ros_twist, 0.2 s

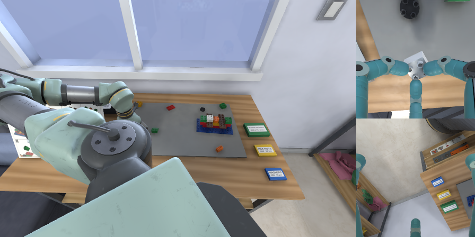R 426 -153 382, 0 0 -100, 0 100 0, 142, tips 0 -82 147, 71 41 147, -71 41 147. L 93 512 77, 0 0 -100, 99 -17 0, 22, tips 0 20 132, 17 -9 133, -16 -9 133. Base. Head 59 46. Camera 63 71 609, 35 60 -72, 86 -51 0

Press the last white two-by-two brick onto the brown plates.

right_twist: {linear: {x: 0.002, y: 0.002, z: 0.000}, angular: {x: 0.00, y: 0.00, z: 0.00}}
right_gripper: {position: 0.142}
right_thumb: {thumb_x: 0.000, thumb_y: 0.000, thumb_z: 0.000}
right_index: {index_x: 0.000, index_y: 0.000, index_z: 0.000}
right_middle: {middle_x: 0.000, middle_y: 0.000, middle_z: 0.000}
left_twist: {linear: {x: 0.219, y: -0.058, z: 0.039}, angular: {x: 0.00, y: 0.01, z: -0.13}}
left_gripper: {position: 0.008}
left_thumb: {thumb_x: 0.000, thumb_y: 0.000, thumb_z: 0.000}
left_index: {index_x: 0.000, index_y: 0.000, index_z: 0.000}
left_middle: {middle_x: 0.000, middle_y: 0.000, middle_z: 0.000}
cmd_vel: {linear: {x: 0.000, y: 0.000}, angular: {z: 0.00}}
head: {pan: 0.00, tilt: 0.00}
